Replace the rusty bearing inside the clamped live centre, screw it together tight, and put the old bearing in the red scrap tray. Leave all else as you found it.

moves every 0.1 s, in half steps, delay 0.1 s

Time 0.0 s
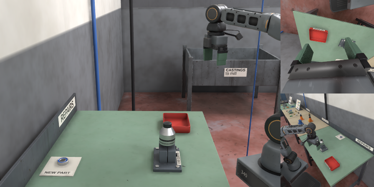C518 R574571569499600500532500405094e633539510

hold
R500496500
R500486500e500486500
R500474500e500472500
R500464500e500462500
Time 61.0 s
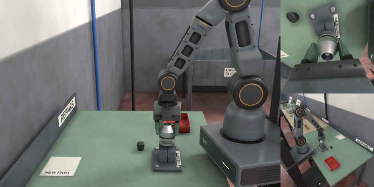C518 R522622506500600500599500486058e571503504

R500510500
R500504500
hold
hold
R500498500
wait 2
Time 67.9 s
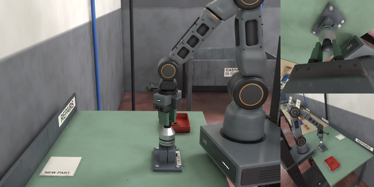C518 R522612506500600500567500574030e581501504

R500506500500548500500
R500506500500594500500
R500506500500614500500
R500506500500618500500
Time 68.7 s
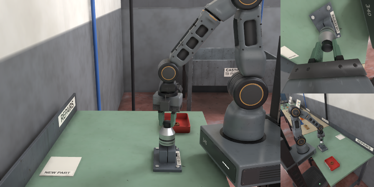C518 R522613506499600500591501459030e580501504

R500506500500618500500
R500506500498618501500
R500506500501618502500
R500506500500618500500
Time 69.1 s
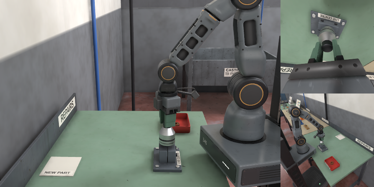C518 R522613506500600500525500403030e580501504

R500506500500618500500
R500506500500618500500
R500506500500618500500
R499506498500618500500
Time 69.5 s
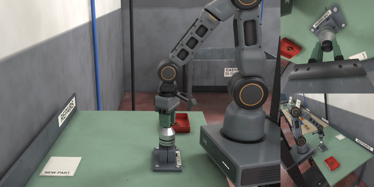C518 R522613506500600500440500420030e580501504

R499504498501618502500
R499504498501618502500
R499504498498618501500
R499502498498618501500
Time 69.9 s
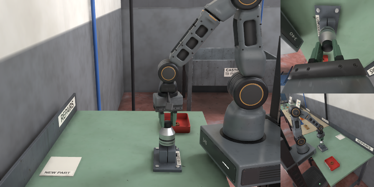C518 R522613506500600501400500497030e580501504

R499502498501618502500
R499502498501610502510
R499502498501568502508
R499502498501524502500
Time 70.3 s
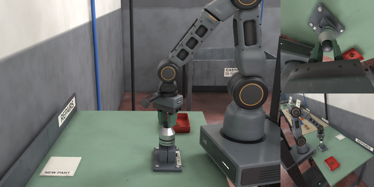C518 R522613506500600500433500574030e580501504

hold
hold
hold
hold
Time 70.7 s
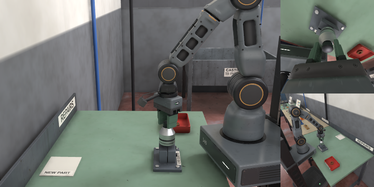C518 R522613506499600501441499581038e580501504

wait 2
R499498503500450500500
R499498503499400498500
R500500500499386498500
R500502500500384500500
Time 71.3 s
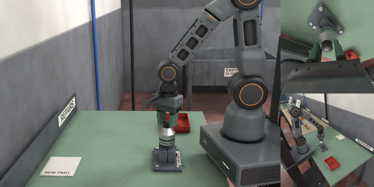C518 R521613506499600500416499553038e580501504

R502500499500382500500
R500500500500384500500
R500500500500384500500
R500500500500384500500
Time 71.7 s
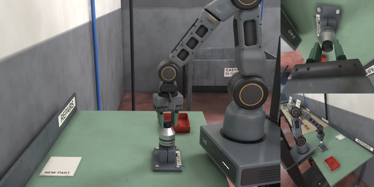C518 R522613506499600500405499468038e580501504

R500500500500384500500
R500500500502384499500
R500500500502382499500
R500500500500382500500
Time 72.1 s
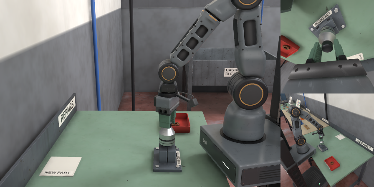C518 R522613506499600500465500406038e580501504

R501500502499384498500
R501498502502384499500
R498500501500384500500
R500500500500384500500
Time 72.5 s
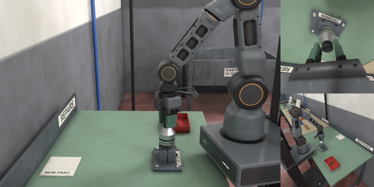C518 R522613507499600500552501415038e580501504

R500500500500384500500
R500500500500384500500
R498500501502384499500
R498500501502382499500
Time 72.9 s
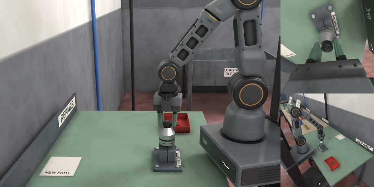C518 R522613507499600500599501487038e580501504

R500500500500382500500
R500500500500392500462
R500500500500434500500
R500500500500478500500
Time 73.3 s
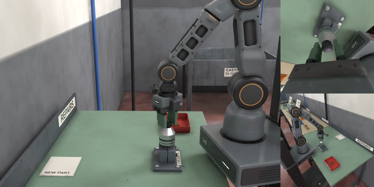C518 R522613507499600500574500567038e580501504

R500500500500496500500
hold
hold
R500500500500510500500
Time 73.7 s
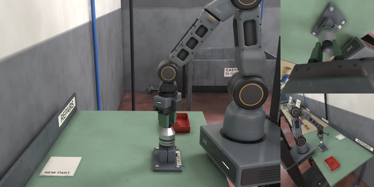C518 R521613507499600500566500575030e580501504

R500500500500550500500
R500500500500594500500
R500500500500612500500
R500500500500616500500
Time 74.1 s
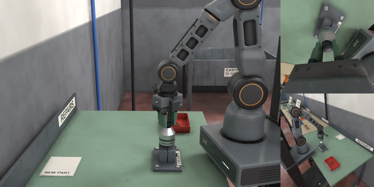C518 R522613507499600500589500545030e580501504

R500500500500616500500
R500500500500616500500
R500500500498618501500
R500500500501618502500
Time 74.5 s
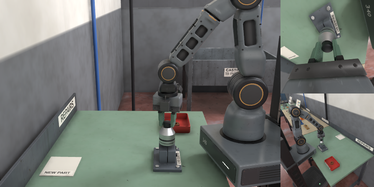C518 R522613507500600500591500459030e580501504

R499500498501616502500
R499500498500616500500
R499500498501616502500
R497500499501616502500
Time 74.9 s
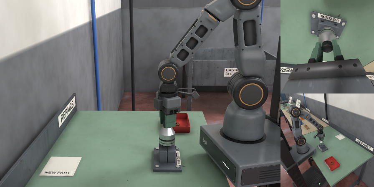C518 R522613506500600500525500403030e580501504

R497500499501618502500
R497500499501618502500
R498500501501616502500
R498500501500616500500
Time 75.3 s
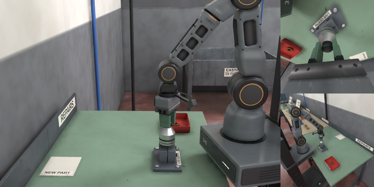C518 R522613506500600500440500420030e580501504

R498500501500616500500
R498500501501616502500
R498500501501618502500
R498500501500618500500
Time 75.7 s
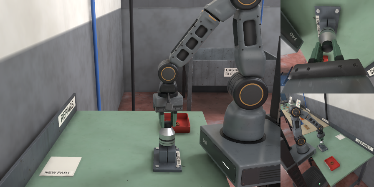C518 R522614506500600500401500485030e580501504

R498500501501616502500
R498500501501608502510
R499500503500568500508
hold
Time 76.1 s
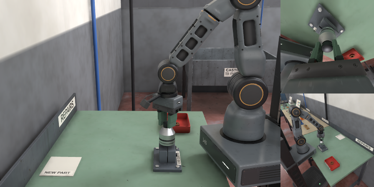C518 R521614506500600500433500574030e579501504

R500500500501502502500
R500500500
hold
hold
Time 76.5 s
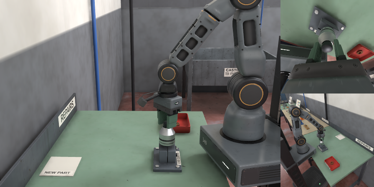C518 R521614506499600500441499581038e579501504

hold
hold
R502500499500450500500
R502500499500402500500
R500500500500386500500
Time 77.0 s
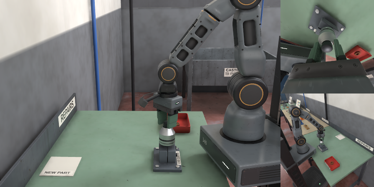C518 R522614506499600500429499571038e580501504

R500500500499384498500
R500498500499382498500
R500498500500382500500
R500500500500384500500
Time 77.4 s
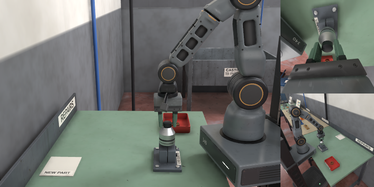C518 R522613506500600500401500490038e580501504

R500500500500384500500
R500500500500384500500
R500500500500384500500
R500500500502384499500
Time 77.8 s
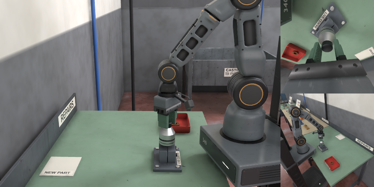C518 R522613506499600500446499416038e580501504

R500500500502384499500
R500500500500382500500
R501500502500382500500
R501500502500384500500
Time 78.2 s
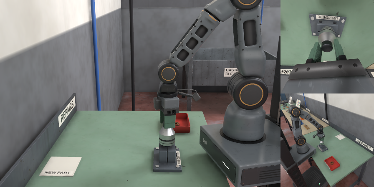C518 R522613506499600500521500402038e580501504

R500500500500384500500
R498500501500384500500
R498500501502384499500
R500500500502384499500
